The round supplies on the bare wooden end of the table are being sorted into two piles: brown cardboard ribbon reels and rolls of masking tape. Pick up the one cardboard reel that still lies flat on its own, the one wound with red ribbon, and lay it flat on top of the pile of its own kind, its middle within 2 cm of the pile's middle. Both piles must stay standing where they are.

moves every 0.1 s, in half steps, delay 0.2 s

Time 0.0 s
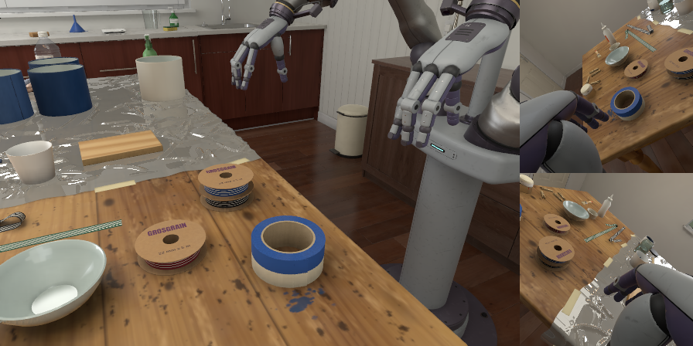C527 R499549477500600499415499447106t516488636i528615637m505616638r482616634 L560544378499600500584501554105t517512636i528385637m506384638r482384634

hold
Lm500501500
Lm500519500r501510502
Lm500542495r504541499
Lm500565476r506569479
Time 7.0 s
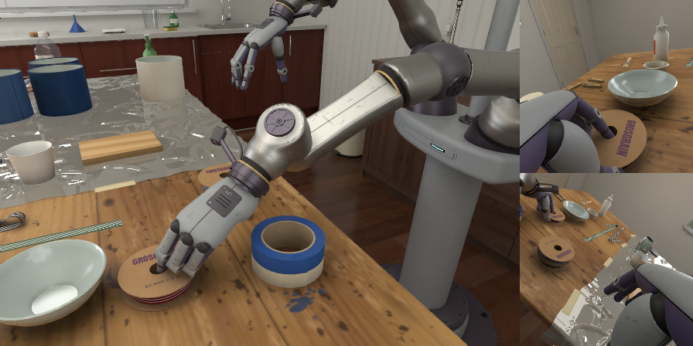C527 R499549477500600499415499447106t516488636i528615637m506616638r482616634 L465589356454588509543514589012t516473637i525425639m506464599r489469588

L516432548t502488497i499511497m500502495r500501495
L523438569500496500500t502488498m500502495r500501495
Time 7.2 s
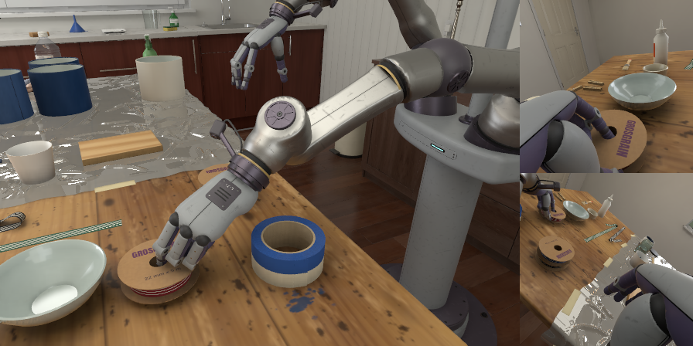C527 R499549477500600499415499447106t516488636i528615637m505616638r482616634 L465585357454588509543514589011t516474637i524427638m505465596r489470586

L528450584500496500500m500502495r500501495
L531464594500496500500m500502495r500501495
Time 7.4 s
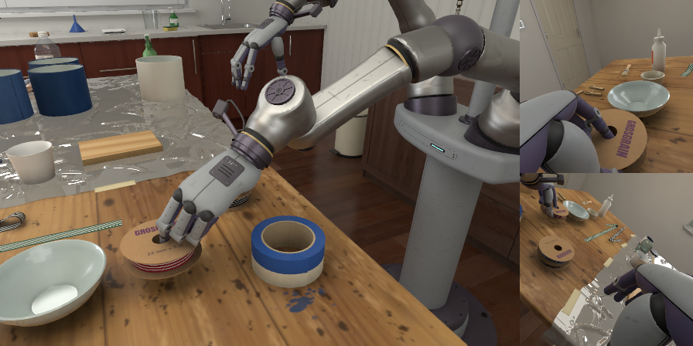C527 R499549477500600499415499447106t516488636i528615637m506616638r482616634 L467578362453588508542514590010t515474636i524427638m506466593r489471583

L532472600t503488498m500501495r500501495
L531484603502496499500m500501495r500501495
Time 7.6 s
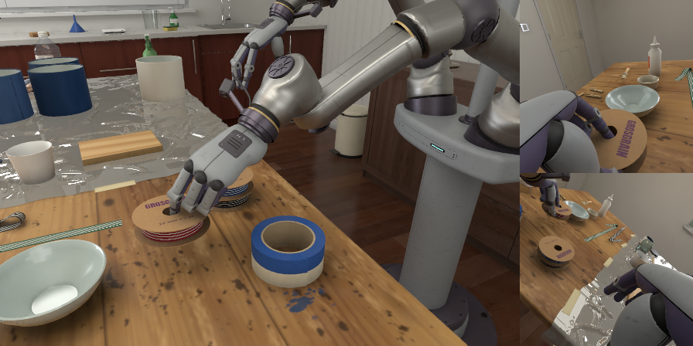C527 R499549478500600499415499447106t516488636i528615637m506616638r482616634 L469572371453588507540514590009t515473636i524427638m505467590r489472580

L532492600502496499500m500501495r500500495
L532498600500496500500
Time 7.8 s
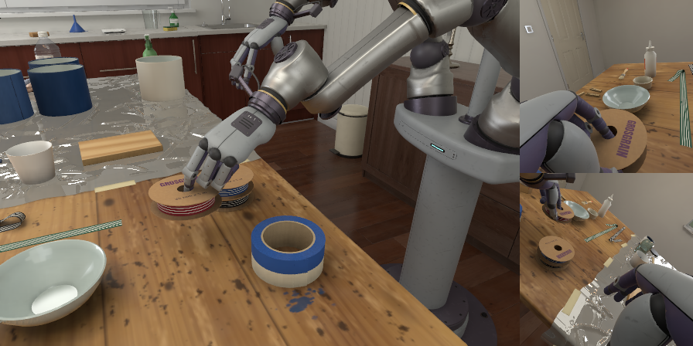C527 R499549477500600499415499447106t516488636i528615637m506616638r482616634 L473568382452588506539515591009t515473637i524427638m506468587r489472577

L531504599t503489498m500500496r500499497
L526512584502498499500
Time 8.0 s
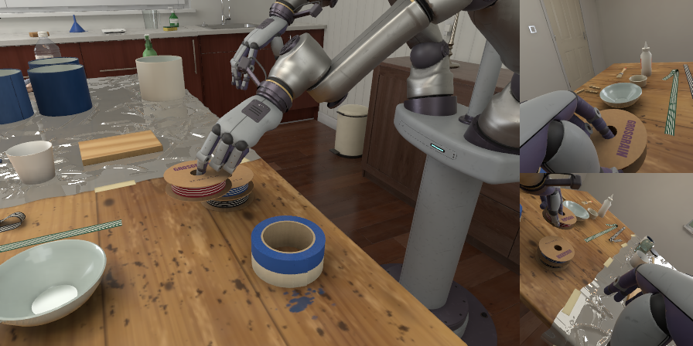C527 R499549477500600499415499447106t516488636i528615637m506616638r482616634 L476567393452587506537515592008t516473637i524427638m506469584r489473574

L521516570502498499500
L516516552499498498500m500499498
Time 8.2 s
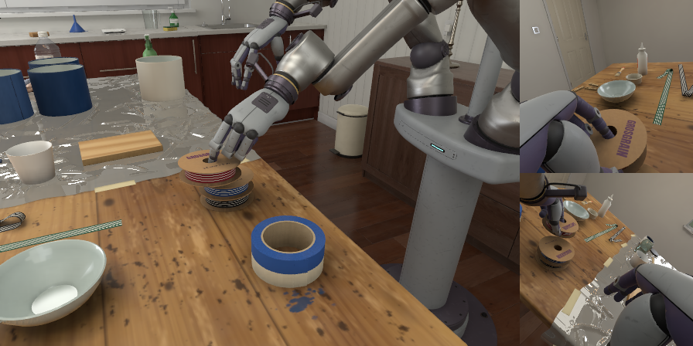C527 R499549477500600499415499447106t516488636i528615637m506616638r482616634 L480567404451587505536515592008t516473637i524427638m505469582r489472572

L512514536
L506508520
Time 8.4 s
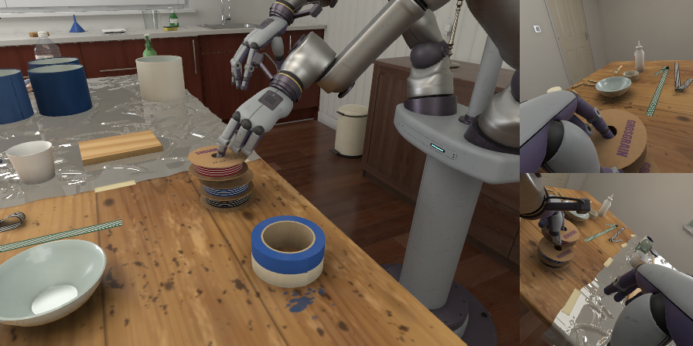C527 R499549477500600499415499447106t516488636i528615637m505616638r482616634 L482569412451587505535515593009t516473637i524427638m505469580r489472571

L501504506502500499500
hold
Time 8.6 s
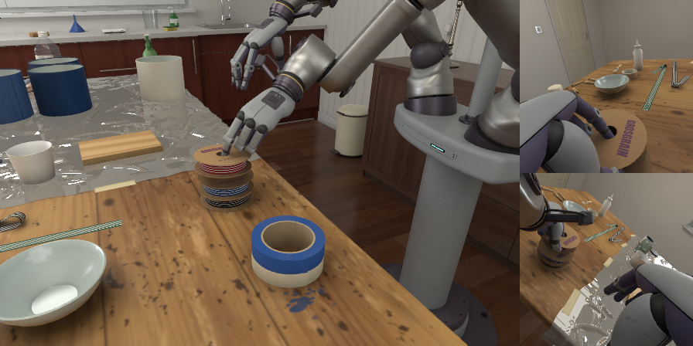C527 R499549477500600499415499447106t516488636i528615637m506616638r482616634 L483571416451587504535515593009t516473637i524427638m505468579r489472571

hold
L500510500
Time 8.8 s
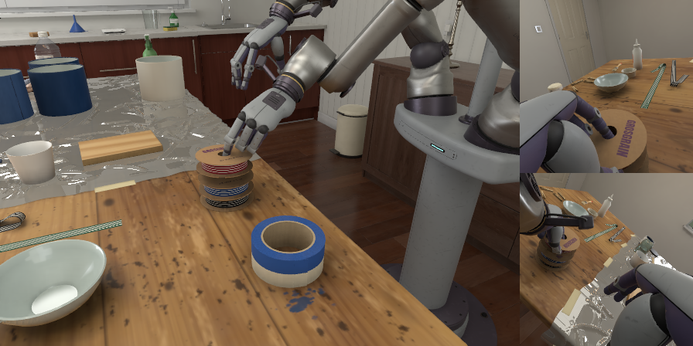C527 R499549477500600499415499447106t516488636i528615637m505616638r482616634 L484571417451587504535515593009t516473637i524427638m505468578r489472571

L500520500502500499500
L502522499503500496500
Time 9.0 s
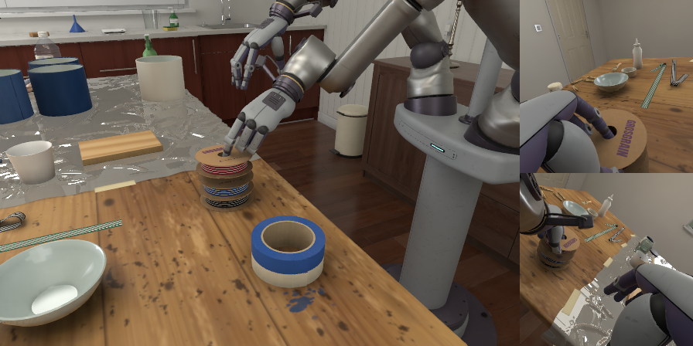C527 R499549477500600499415499447106t516488636i528615637m506616638r482616634 L484571417451587505535514593009t516473637i524427638m506468578r489472571

L502516499
L500512500502500499500
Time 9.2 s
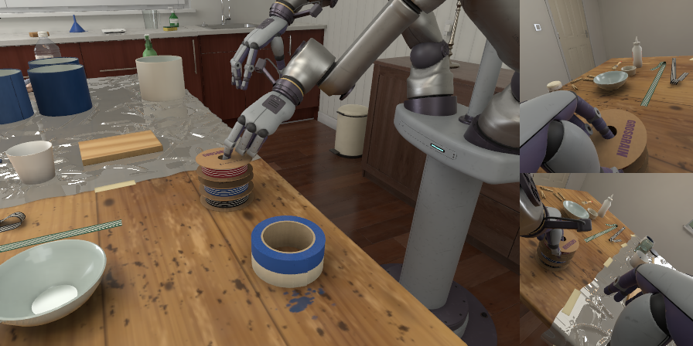C527 R499549477500600499415499447106t516488636i528615637m505616638r482616634 L484573417452587505535514593009t516473637i524427638m506468578r489472571

L500510500
hold
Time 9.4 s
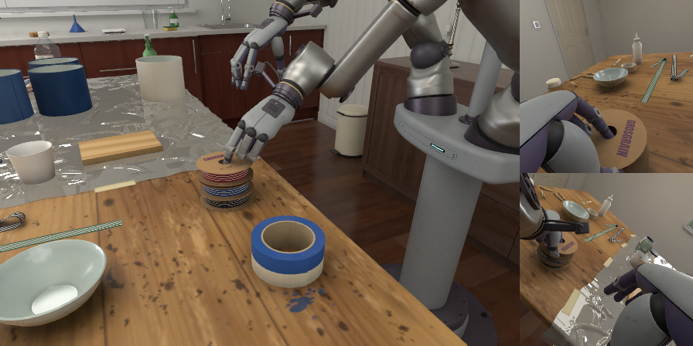C527 R499549477500600499415499447106t516488636i528615637m505616638r482616634 L484575417453588506535513593009t516473637i524427638m506468578r489472571

hold
Lt501494499i500506499
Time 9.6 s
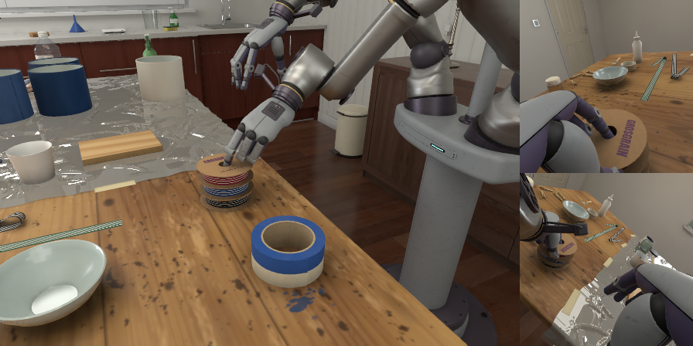C527 R499549477500600499415499447106t516488636i528615637m506616638r482616634 L484576417453588506535512593009t517473637i524427638m505468578r489472571

L499502503t499500500i500501500
Lt500501500i500499500
L502502504t500502500i500499500
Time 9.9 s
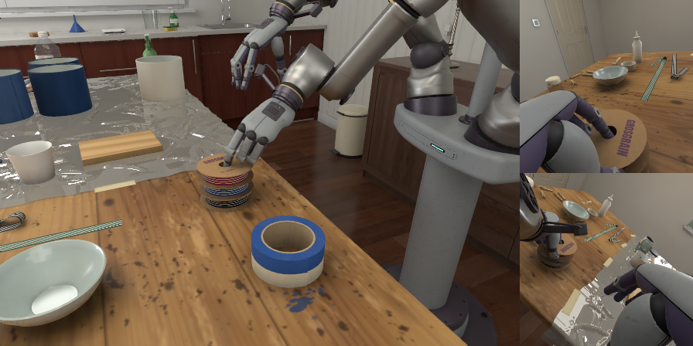C527 R499549477500600499415499447106t516488636i528615637m505616638r482616634 L484576417453588506535512593009t517473637i524427638m506468578r489472571

L502502504t500503500i500498500
Lt499504500i500498500
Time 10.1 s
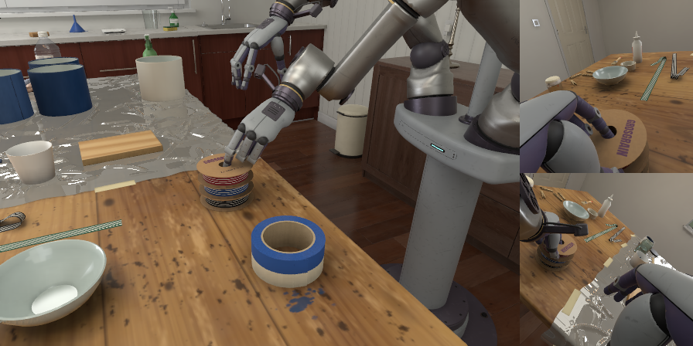C527 R499549477500600499415499447106t516488636i528615637m505616638r482616634 L484576417453588506535512593010t517474637i525426638m506468578r489472571

L501502502t499511500i501491499m500499508r500500507
L502500504t499516500i501488500m500498510r500499510
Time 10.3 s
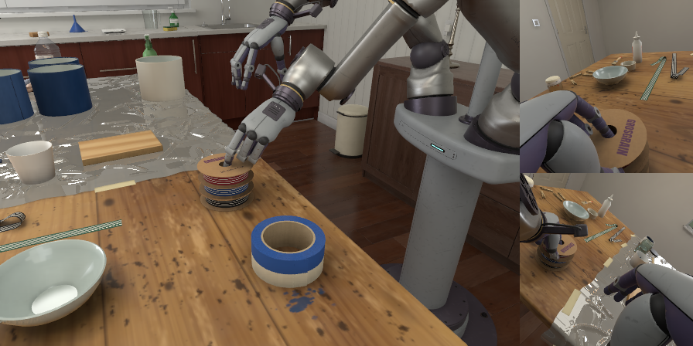C527 R499549477500600499415499447106t516488636i528615637m506616638r482616634 L484576417453588506535512593011t517474637i525424638m506468578r489472571

L502490504t499517500m500498510r500499510
L500476500t500506500m500497510r500498510
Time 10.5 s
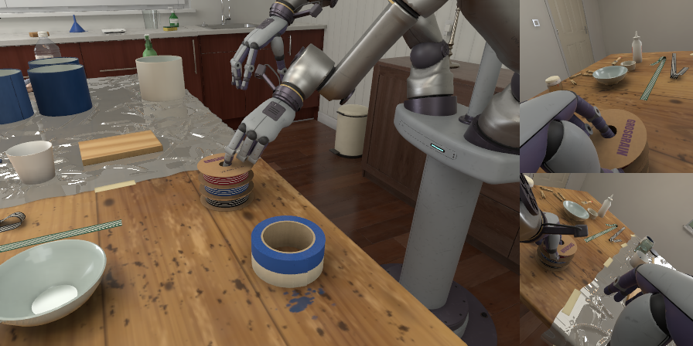C527 R499549477500600499415499447106t516488636i528615637m505616638r482616634 L484576417453588506535512593014t517476636i525422638m506468580r489472572

L499460498t500499500m500497509r500498508
L500444500t500496500m500498508
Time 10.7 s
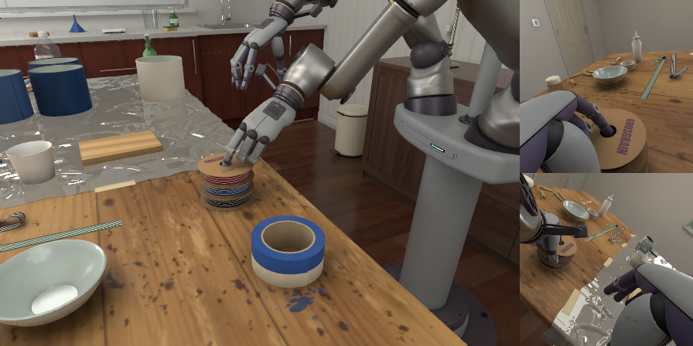C527 R499549477500600499415499447106t516488636i528615637m506616638r482616634 L484576418453588506535512593031t516488637i526413638m505467588r489471580

L502430504t500497500
L501424506
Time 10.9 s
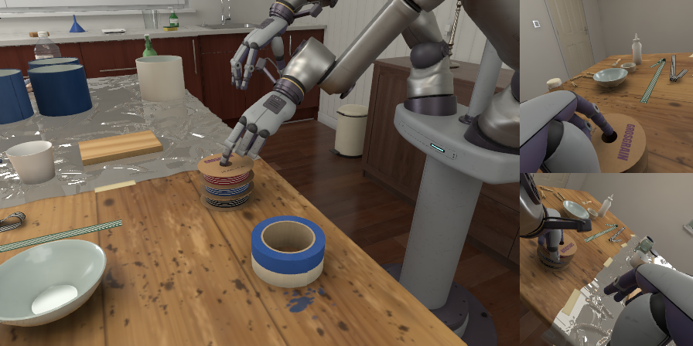C527 R499549477500600499415499447106t516488636i528615637m505616638r482616634 L484572418453588506535512593034t516489637i526412638m506465594r489470585

L503426510
L507436514
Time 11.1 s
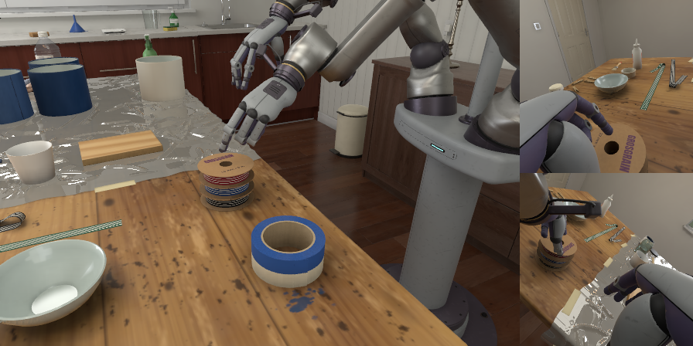C527 R499549477500600499415499447106t516488636i528615637m505616638r482616634 L484564418453588506535512593032t516487637i526412638m506464598r489469587

L508452516
L508468516
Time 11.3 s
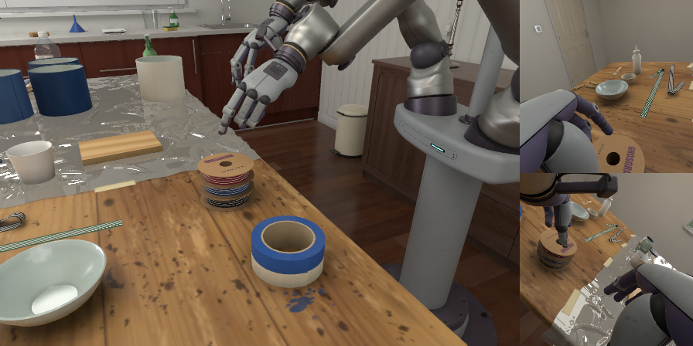C527 R499549477500600499415499447106t516488636i528615637m505616638r482616634 L485556419453588506535512593032t516486637i526412638m505464598r489469588

L506484511
L502496504r500500501
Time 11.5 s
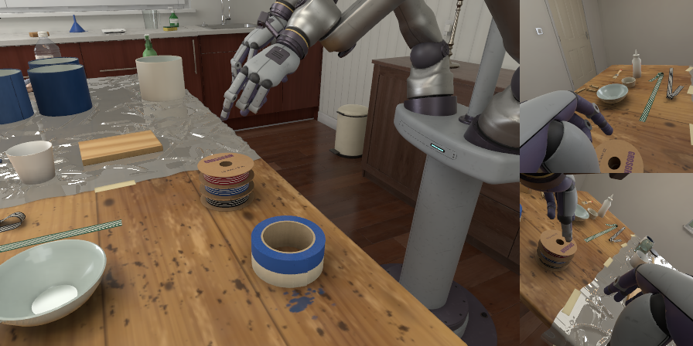C527 R499549477500600499415499447106t516488636i528615637m506616638r482616634 L486550421453588506535512593032t516486637i526412638m505464598r489469588

hold
hold
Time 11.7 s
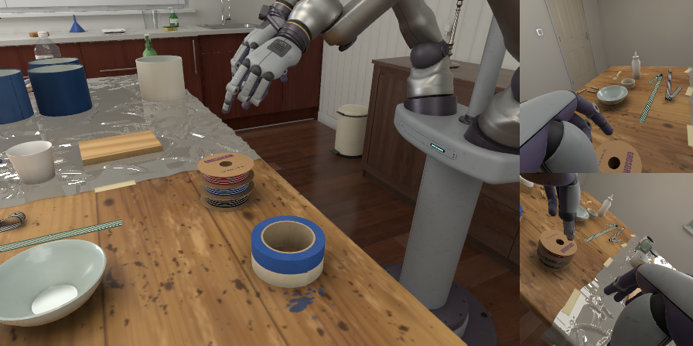C527 R499549477500600499415499447106t516488636i528615637m506616638r482616634 L487548422453588506535512593032t516486637i526412638m505464598r489469588

hold
hold
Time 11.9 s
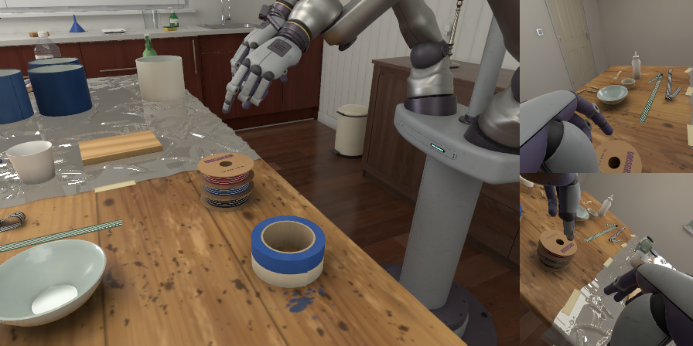C527 R499549477500600499415499447106t516488636i528615637m506616638r482616634 L487548422453588506535512593032t516486637i526412638m506464598r489469588

hold
hold
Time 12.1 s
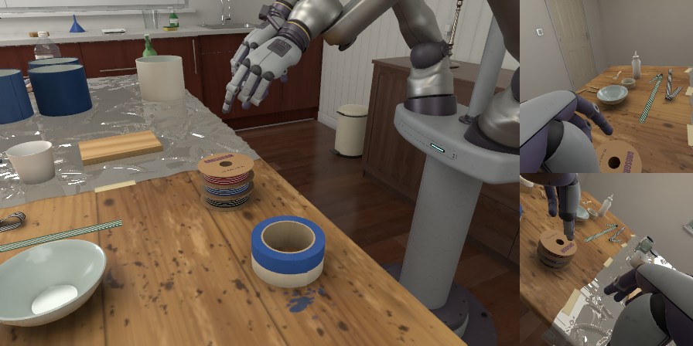C527 R499549477500600499415499447106t516488636i528615637m506616638r482616634 L487548422453588506535512593031t516486637i526412638m506464598r489469588

hold
hold
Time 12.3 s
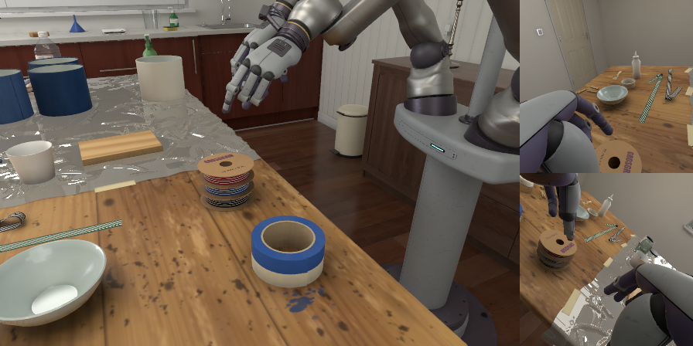C527 R499549477500600499415499447106t516488636i528615637m505616638r482616634 L487548422453588506535512593031t516486637i526412638m506464598r489469588

hold
hold
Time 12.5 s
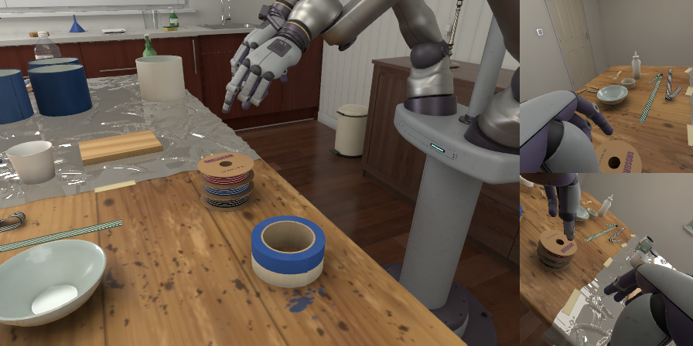C527 R499549477500600499415499447106t516488636i528615637m505616638r482616634 L487548422453588506535512593031t516486637i526412638m505464598r489469588

done
